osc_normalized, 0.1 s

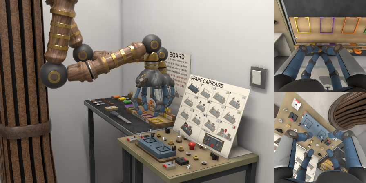R 374 -305 184, 0 0 -100, 10 100 0, 78, tips 0 -49 179, 49 0 179, 0 48 179, -48 0 179. L 656 39 91, 8 -1 -100, -70 71 -6, 21, tips 0 20 179, 20 0 179, 0 -20 179, -20 0 179. Base. Camera -354 -1538 598, 46 86 -23, 88 -47 0

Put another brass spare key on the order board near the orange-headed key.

[0.000, 0.000, 0.000, 0.000, 0.000, 0.000, 0.20, 0.000, 0.000, 0.000, 0.000, 0.000, 0.000, 0.000, 0.000, 0.000, 0.000, 0.000, 0.000, 0.019, 0.099, 0.028, -0.005, -0.013, -0.001, 0.76, 0.000, 0.000, 0.000, 0.000, 0.000, 0.000, 0.000, 0.000, 0.000, 0.000, 0.000, 0.000, 0.000, 0.000, 0.000]
